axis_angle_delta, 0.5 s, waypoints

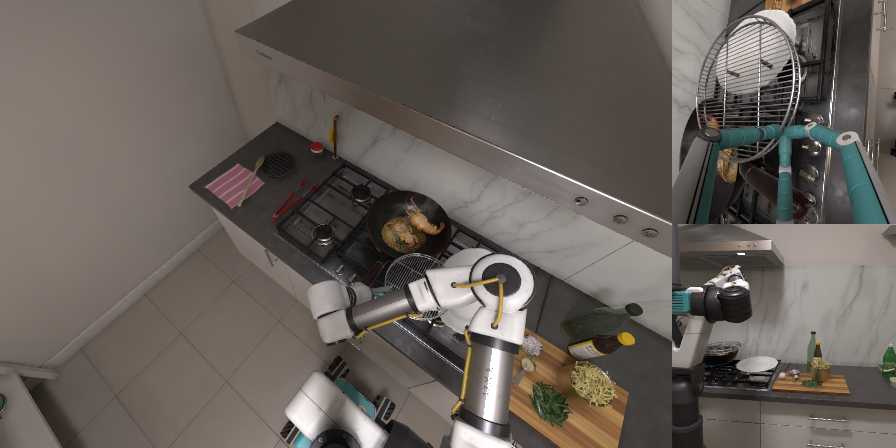R 359 100 191, 59 -34 -73, -63 36 -68, 0, tips 0 -8 197, 3 4 199, -3 4 199. Base. Camera 32 42 1074, 42 34 -84, 63 -78 0

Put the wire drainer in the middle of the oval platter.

position: 0.0 0.0 0.0; rotation: -0.57 -0.82 -0.03 0.3; gripper: 6.5; thumb: 0.0 3.4 -1.6; index: -4.2 -2.7 -3.0; middle: 4.2 -2.6 -3.0
base: -0.3 2.1 0.2
